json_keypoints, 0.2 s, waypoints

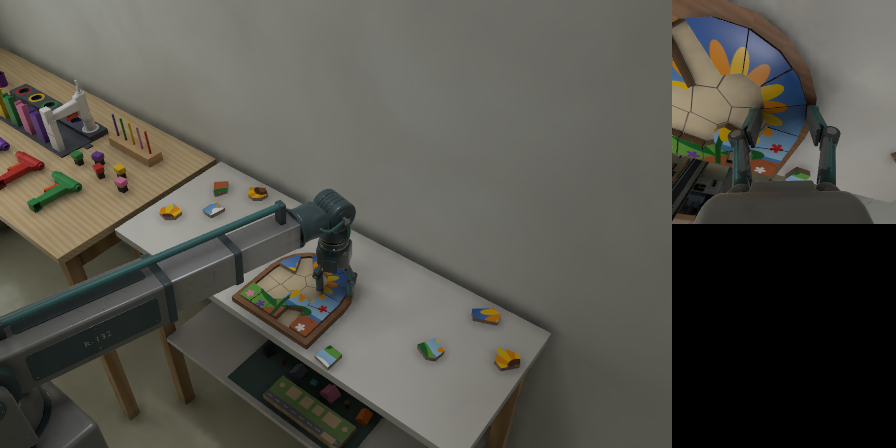R 730 -153 31, 0 0 -100, 45 -89 -1, 58. Base. Camera -45 -809 1116, 57 48 -66, 63 -78 -2
{"arm": {"points": [730.0, -153.2, 151.0, 712.1, -117.7, 31.2, 747.5, -187.7, 30.8]}, "base": [0.0, 0.0, 0.000]}

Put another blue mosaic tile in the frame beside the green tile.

{"arm": {"points": [723.4, -157.1, 168.0, 706.1, -121.3, 48.2, 740.3, -191.9, 47.8]}}
